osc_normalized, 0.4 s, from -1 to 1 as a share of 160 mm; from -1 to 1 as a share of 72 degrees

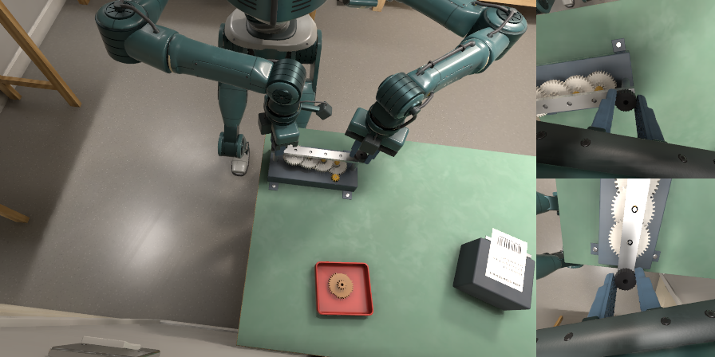R 442 23 107, 0 0 -100, 96 27 0, 27. L 458 221 108, 1 0 -100, 44 90 0, 27. Base. Camera 820 -14 735, -42 3 -91, -3 100 5

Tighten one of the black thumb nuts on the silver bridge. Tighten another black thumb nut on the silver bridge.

[0.003, 0.001, 0.010, 0.000, 0.002, -0.103, 0.34, 0.006, 0.001, 0.006, 0.000, 0.000, -0.099, 0.32, 0.000, 0.000, 0.000]
